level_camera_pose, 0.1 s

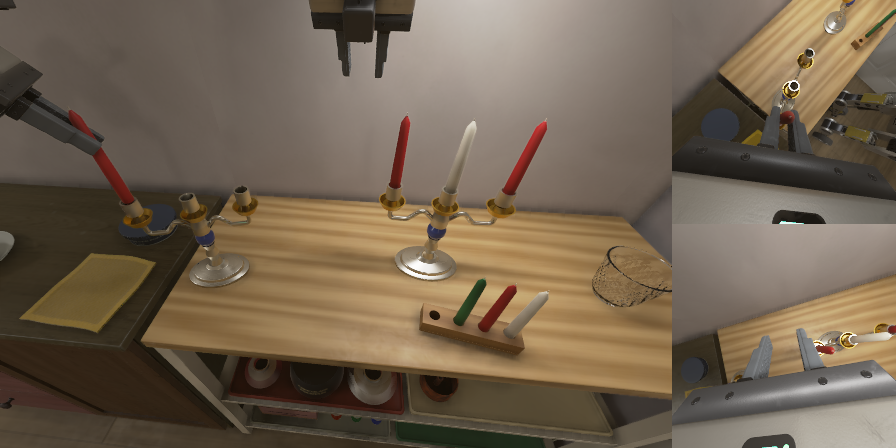R 38 99 440, 9 83 55, 99 0 -17, 35. L -341 173 357, 51 83 23, 41 0 -91, 12. Base. Head -5 43. Camera 483, 0 68 74, 100 0 0
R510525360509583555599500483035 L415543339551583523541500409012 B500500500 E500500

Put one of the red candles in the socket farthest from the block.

L414546339551583523541500409000
